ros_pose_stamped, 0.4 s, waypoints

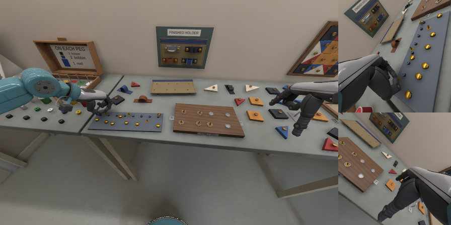R 468 -311 132, 0 0 -100, 100 0 0, 72, tips 15 -12 123, 16 105 124, 6 44 75. L 539 329 14, 0 0 -100, -86 51 0, 0, tips 18 -38 106, 19 -52 108, 6 -43 71. Base. Head 5 46. Camera 208 8 379, 70 7 -72, 9 -100 0
right_pose: {position: {x: 0.4680, y: -0.3113, z: 0.1315}, orientation: {x: -0.707, y: -0.707, z: 0.000, w: 0.000}}
right_gripper: {position: 0.0720}
right_thumb: {thumb_x: 0.0152, thumb_y: -0.0123, thumb_z: 0.1230}
right_index: {index_x: 0.0157, index_y: 0.1054, index_z: 0.1238}
right_middle: {middle_x: 0.0061, middle_y: 0.0439, middle_z: 0.0745}
left_pose: {position: {x: 0.5390, y: 0.3289, z: 0.0139}, orientation: {x: -0.497, y: 0.868, z: 0.001, w: 0.001}}
left_gripper: {position: 0.0000}
left_thumb: {thumb_x: 0.0176, thumb_y: -0.0376, thumb_z: 0.1058}
left_index: {index_x: 0.0190, index_y: -0.0523, index_z: 0.1076}
left_middle: {middle_x: 0.0062, middle_y: -0.0435, middle_z: 0.0713}
base: {forward: 0.0000, left: 0.0000, turn_left: 0.000}
head: {pan: 0.094, tilt: 0.798}

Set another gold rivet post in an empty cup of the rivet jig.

right_gripper: {position: 0.0718}
right_thumb: {thumb_x: 0.0150, thumb_y: -0.0120, thumb_z: 0.1231}
right_index: {index_x: 0.0158, index_y: 0.1056, index_z: 0.1242}
right_middle: {middle_x: 0.0061, middle_y: 0.0439, middle_z: 0.0744}
left_pose: {position: {x: 0.5390, y: 0.3289, z: 0.0159}, orientation: {x: -0.497, y: 0.868, z: 0.001, w: 0.001}}
left_gripper: {position: 0.0002}
left_thumb: {thumb_x: 0.0177, thumb_y: -0.0403, thumb_z: 0.1043}
left_index: {index_x: 0.0189, index_y: -0.0497, index_z: 0.1061}
left_middle: {middle_x: 0.0063, middle_y: -0.0435, middle_z: 0.0673}
base: {forward: 0.0001, left: 0.0000, turn_left: 0.000}
